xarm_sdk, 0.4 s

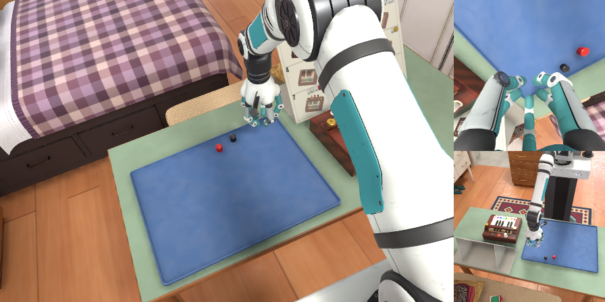R 701 -71 105, 0 -1 -100, 100 5 0, 27, tips 0 -22 147, 21 -7 147, 12 17 146, -13 17 147, -21 -7 147. Base. Camera 46 195 826, 63 -14 -77, -36 -92 -13
arm.set_servo_cartesian([700.6, -70.7, 105.5, 179.9, 0.4, 92.9])
arm.set_gripper_position(146)
arm.move_thumb(0.0, -21.7, 146.5)
arm.move_index(20.5, -7.0, 146.6)
arm.move_middle(12.2, 17.4, 146.4)
arm.move_ring(-12.8, 17.4, 146.7)
arm.move_little(-20.8, -7.1, 146.7)
base.move(0.0, 0.0, 0.0)

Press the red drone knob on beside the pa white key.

arm.set_servo_cartesian([720.9, 33.0, 89.0, 180.2, 0.1, 106.1])
arm.set_gripper_position(145)
arm.move_thumb(0.0, -21.4, 146.3)
arm.move_index(20.4, -6.9, 146.9)
arm.move_middle(12.2, 17.3, 146.1)
arm.move_ring(-12.3, 17.2, 146.5)
arm.move_little(-20.4, -6.9, 146.8)
